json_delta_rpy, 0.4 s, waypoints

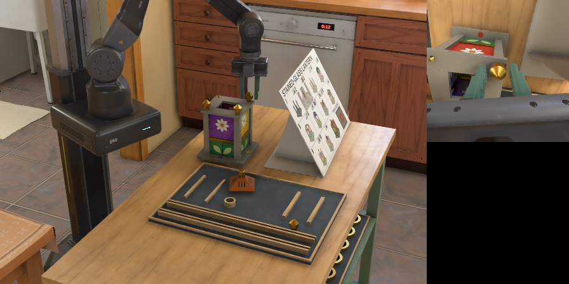R 395 310 194, 0 0 -100, 79 61 0, 34. Base. Camera 1669 -991 958, -66 59 -46, 67 74 -1

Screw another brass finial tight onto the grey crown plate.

{"arm": {"position": {"x": -0.1, "y": -0.1, "z": 0.4}, "rotation": {"roll": 0.4, "pitch": -0.1, "yaw": 41.8}, "grip": 0.00}, "base": {"forward": -0.1, "left": 0.2, "turn_left": 0.0}}
